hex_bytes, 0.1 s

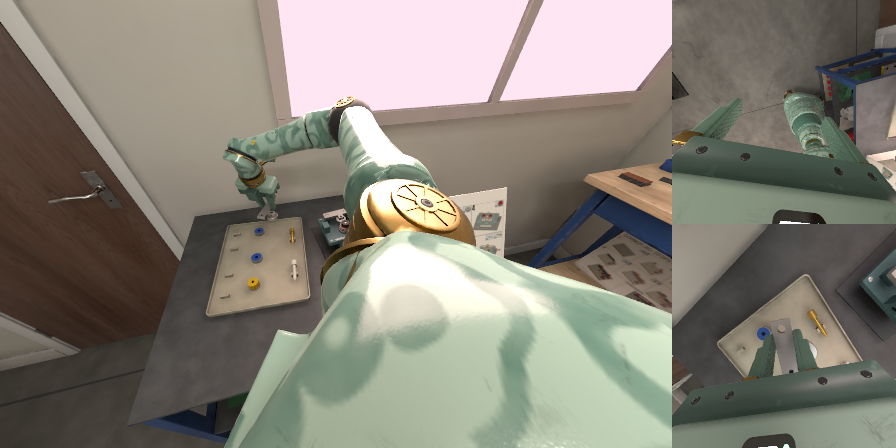R -224 450 585, 5 96 27, 98 1 -21, 26. L -495 169 -293, 0 100 0, 27 0 96, 110. Base. Head -74 42. Camera 593, 0 67 74, 100 0 0

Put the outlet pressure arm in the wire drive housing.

8928FF81A7C58038D4FFF800800800800800800000800800800800800
